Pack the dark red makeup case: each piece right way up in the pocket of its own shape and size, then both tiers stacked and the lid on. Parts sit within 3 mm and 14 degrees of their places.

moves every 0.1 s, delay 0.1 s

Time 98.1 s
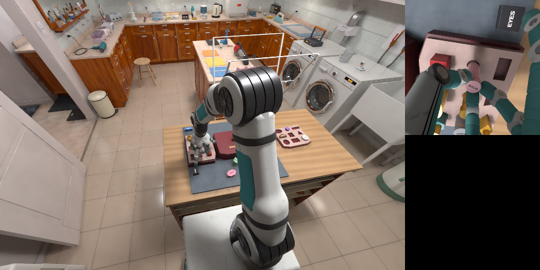C549 R496680377501600501418500557014t500485646i590471644m510513646r492512646l404468642e520543311

hold
hold
R502498499
hold
R502499499
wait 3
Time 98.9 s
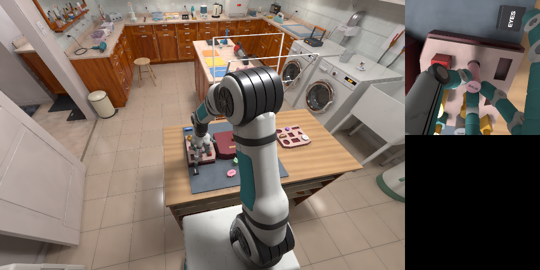C549 R496680376501600501418500557014t500485646i590471644m510513646r492512646l404468642e520543311

R501501498
R501502498501500499500
R501502498
R501502499
R501503500
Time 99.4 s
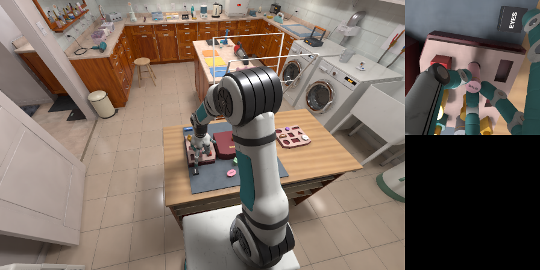C549 R496681376502600501418501557014t500485646i590471644m510513646r492512646l404468642e520543311

R501503500
R501503499
R501504499
R501504499
